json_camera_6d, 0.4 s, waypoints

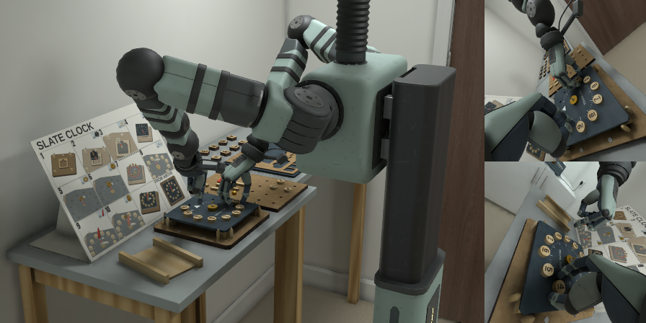R -16 100 1765, 0 94 34, -91 14 -39, 25, tips 13 20 104, 20 57 105, 5 58 105, -9 36 49. L -103 93 1648, -1 94 34, -15 34 -93, 0, tips 18 -37 67, 15 -39 104, 5 -36 62, -8 -34 55. Base. Camera 741, 0 -94 -34
{"right": {"position": [-0.016, 0.100, 1.765], "rotation": [0.418, 0.308, -0.854, -0.908, 0.142, -0.394], "gripper": 0.025, "thumb": [0.013, 0.020, 0.104], "index": [0.020, 0.057, 0.105], "middle": [0.005, 0.058, 0.105], "ring": [-0.009, 0.036, 0.049]}, "left": {"position": [-0.103, 0.093, 1.648], "rotation": [0.989, 0.057, -0.137, -0.148, 0.340, -0.929], "gripper": 0.000, "thumb": [0.018, -0.037, 0.067], "index": [0.015, -0.039, 0.104], "middle": [0.005, -0.036, 0.062], "ring": [-0.008, -0.034, 0.055]}, "base": [0.000, 0.000, 0.000]}

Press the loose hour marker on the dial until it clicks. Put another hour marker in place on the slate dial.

{"right": {"position": [-0.016, 0.086, 1.762], "rotation": [0.419, 0.309, -0.854, -0.908, 0.142, -0.394], "gripper": 0.033, "thumb": [0.013, 0.016, 0.104], "index": [0.020, 0.062, 0.105], "middle": [0.005, 0.060, 0.105], "ring": [-0.009, 0.035, 0.053]}, "left": {"position": [-0.098, 0.091, 1.654], "rotation": [0.989, 0.058, -0.137, -0.148, 0.339, -0.929], "gripper": 0.000, "thumb": [0.018, -0.037, 0.067], "index": [0.014, -0.040, 0.105], "middle": [0.005, -0.036, 0.062], "ring": [-0.008, -0.034, 0.056]}, "base": [0.000, 0.000, 0.000]}
